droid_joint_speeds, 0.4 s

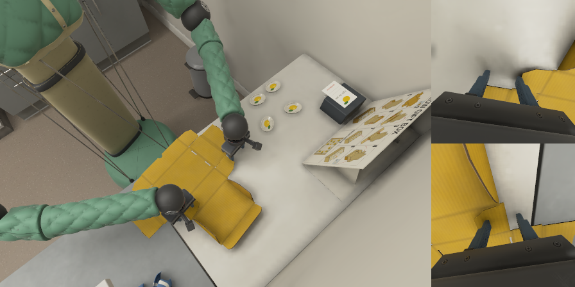R joints 31 32 -59 91 43 -82 53, 692 -157 20, 0 1 -100, -9 -100 -1, 55. L joints 27 26 -48 87 36 -89 36, 717 146 24, 0 1 -100, -9 -100 -1, 56. Torso joints 946. Base. Camera 961 -180 967, -32 30 -90, 81 58 -10

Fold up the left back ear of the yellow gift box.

[0.00, 0.00, 0.00, 0.00, 0.00, 0.00, 0.00, 0.49, 0.02, -0.02, 0.01, 0.09, 0.01, -0.11, 0.06, 0.48, 0.000, 0.000, 0.000, 0.000]
